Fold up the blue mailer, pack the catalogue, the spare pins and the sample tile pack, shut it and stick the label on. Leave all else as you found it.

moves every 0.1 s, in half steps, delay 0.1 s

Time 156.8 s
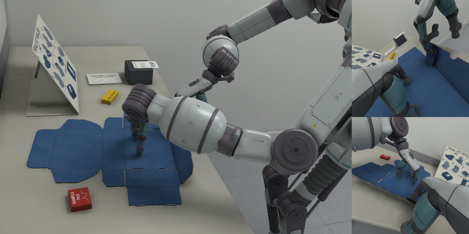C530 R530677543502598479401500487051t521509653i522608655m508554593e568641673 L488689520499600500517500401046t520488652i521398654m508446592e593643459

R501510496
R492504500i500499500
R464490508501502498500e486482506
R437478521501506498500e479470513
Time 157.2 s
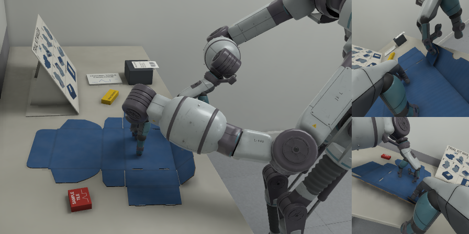C530 R529676543503598479401500487051t521509653i522606654m508554593e568641673 L488689520499600500517500401046t520488652i520398654m508446592e593643459

R429476541501516498500e487472521
R441488557500526500500
R461506559501532502500
R475522549503536505500
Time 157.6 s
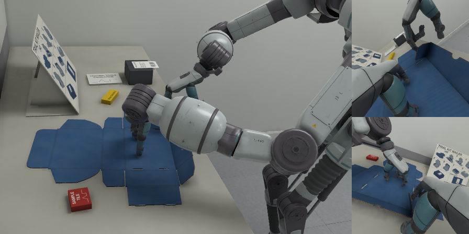C530 R518672554499598479400500503050t521509653i522606654m508554593e568638677 L488689520499600500517500401046t520488652i521398654m508446592e593643459

R486542525507534511500
R486550504512530516500e507532462
R471536491509518513500e495518463
R453512488e483500474
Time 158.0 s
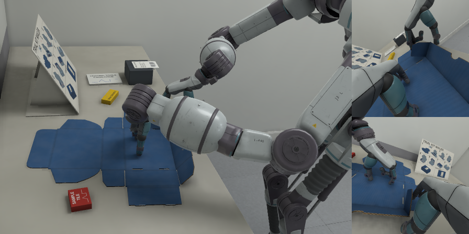C530 R515680557487598485403491523050t521509653i522606654m508554593e570643673 L488689520499600500517500401046t520488652i521397654m508446592e593643459

R442492491e478488483
R446486492502500501500e477486485
R458488494
R472496496
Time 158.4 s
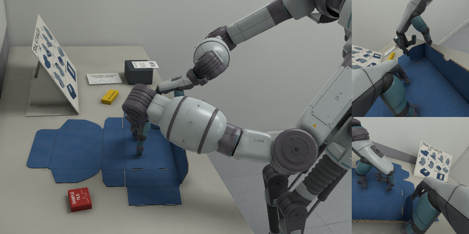C530 R506677556486598486403490523051t521508653i522606654m508554593e566640669 L488689520499600500517500401046t520488652i521398654m508446592e593643459

R482500497
Rt501502500
hold
hold
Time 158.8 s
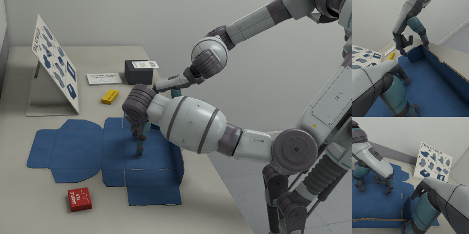C530 R504676556486598486403490523052t521508653i522606654m508554593e565640669 L488689520499600500517500401046t520488652i521398654m508446592e593643459

R501474525500496500500t501500500i500496496
R505446552500490500500i501492491
R496454560502472501500i502490486e509446588
R484488545504454499500i502492487e511438593
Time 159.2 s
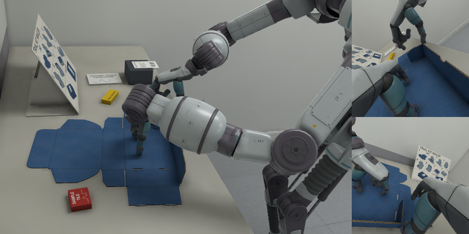C530 R505668563486598485402488514047t522508653i523597646m508554593e566635679 L488689520499600500517500401046t520488652i521397654m508446592e593643459

R471510533504442501500t500508500i499498502m500500499e515438588
R467516526504438501500t500502500i500501499m501500500e515440580
R469520526504438501500t500503499i501498494e514440571
R467520526502440501500t500503494i501498492m500500501e509440559
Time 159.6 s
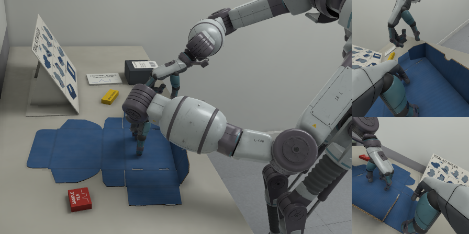C530 R501670569490598485405487473042t522511653i524594640m509554593e568622695 L488689520499600500517500401046t520488652i521398654m508446592e593643459

R467520526502440501500t502509486i501498495e504438549
R468520524502438501500t502510483i500500499e495436538
R468520524501438502500t501504490e487434529
R468520524502440501500t501503492e480436519
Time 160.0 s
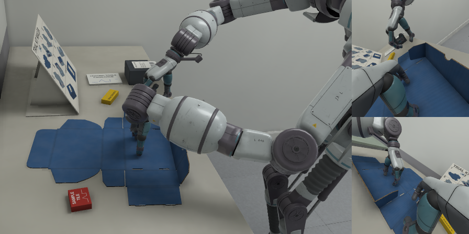C530 R496673574495599486425486435030t524522637i524592635m508554593e567610702 L488689520499600500517500401046t520488652i521398654m508446592e593643459

R468518524502444501500t500503502i501496499m500500499e475442507
R468514522502448501500t500509501i501491497m500500496e471442499
R471516520502452501500t500501498i500501500m500501500e471456491
R471516518502452501500m500500501
